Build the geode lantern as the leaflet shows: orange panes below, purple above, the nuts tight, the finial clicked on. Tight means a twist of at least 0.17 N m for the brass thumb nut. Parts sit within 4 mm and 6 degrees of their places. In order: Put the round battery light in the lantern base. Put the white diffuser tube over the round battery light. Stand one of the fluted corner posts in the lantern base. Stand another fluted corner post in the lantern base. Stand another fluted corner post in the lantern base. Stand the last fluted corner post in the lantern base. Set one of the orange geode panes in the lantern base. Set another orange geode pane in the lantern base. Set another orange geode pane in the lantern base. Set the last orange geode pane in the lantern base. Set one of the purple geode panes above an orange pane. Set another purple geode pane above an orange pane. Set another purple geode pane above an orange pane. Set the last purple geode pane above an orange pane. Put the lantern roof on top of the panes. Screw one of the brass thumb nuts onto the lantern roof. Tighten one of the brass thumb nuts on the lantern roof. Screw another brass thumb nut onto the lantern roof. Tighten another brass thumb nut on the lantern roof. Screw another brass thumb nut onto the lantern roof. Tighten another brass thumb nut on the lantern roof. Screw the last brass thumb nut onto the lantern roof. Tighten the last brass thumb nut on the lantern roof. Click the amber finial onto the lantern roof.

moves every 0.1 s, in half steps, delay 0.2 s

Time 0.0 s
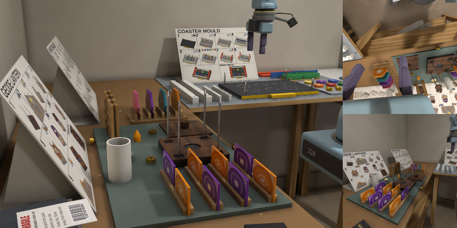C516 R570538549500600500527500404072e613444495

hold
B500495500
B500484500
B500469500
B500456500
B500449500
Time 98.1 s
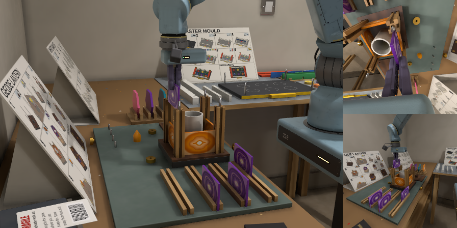C516 R500550477499600500404499473003e573463477

R498554500
R500550500e480522482
R500540500
R500524500
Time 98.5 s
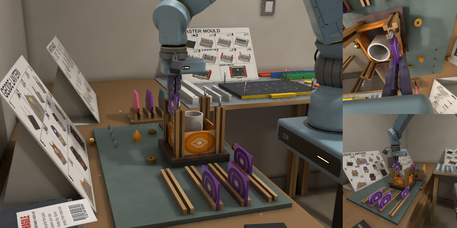C516 R500560477500600500404499473003e569467474

R502512502
hold
hold
hold
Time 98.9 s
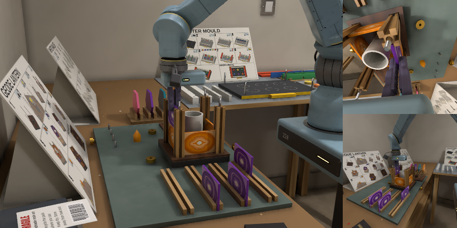C516 R500564477499600500404499473003e568468473

R500502498500500500514
R500502498500500500506
hold
hold
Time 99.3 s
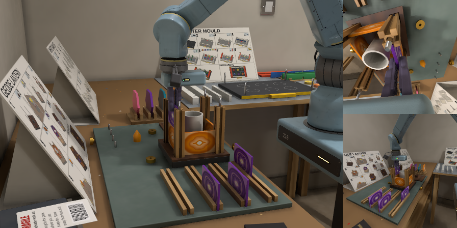C516 R500564477499600500404499473012e568468473

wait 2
R498474500
R498448498
R506436494
R518442486
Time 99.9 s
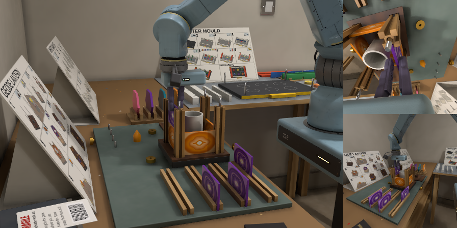C516 R500561477499600500404499473012e570466474

R546472471
R571508455
R587530443
R595540437
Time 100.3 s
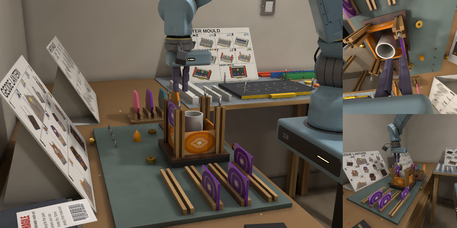C516 R507552473499600500404499473012e580461474

R601542436
R597544437
R581552449
R561562461
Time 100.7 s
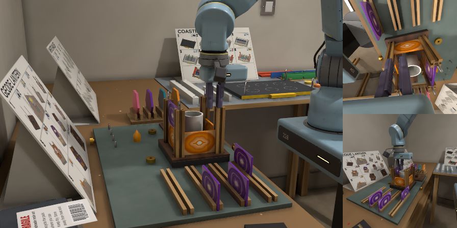C516 R528561459499600500404499473012e592458470

R532562478
R512556492
R500534500
hold
